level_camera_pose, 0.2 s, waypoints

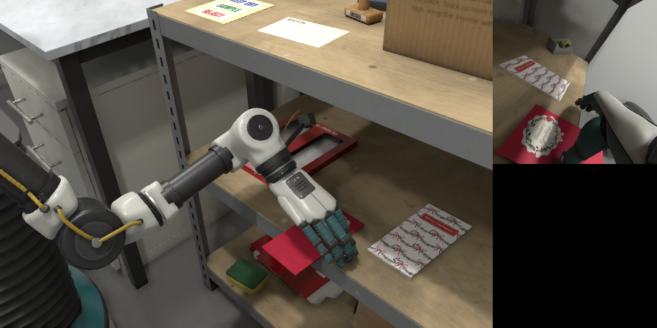R 88 595 596, 19 98 -2, 60 -13 -79, 96, tips 15 -13 123, 21 106 124, 4 106 125, -12 107 122, -28 104 102. Camera 619, -5 58 81, 100 9 0
R522649399519598498560487421096t500500500i500500500m500500500r500500500l500500500

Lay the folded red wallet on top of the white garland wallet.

R521648399519598499561487421096t498503501m500499500
